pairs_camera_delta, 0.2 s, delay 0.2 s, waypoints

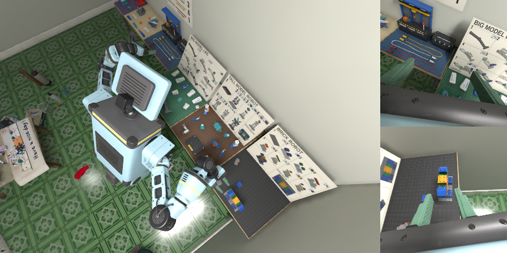R 186 333 943, 54 72 44, -71 67 -23, 42. L -288 -541 1175, 55 -39 74, 77 59 -25, 110. Base. Camera 1223, -4 -35 -94

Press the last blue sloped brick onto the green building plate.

done
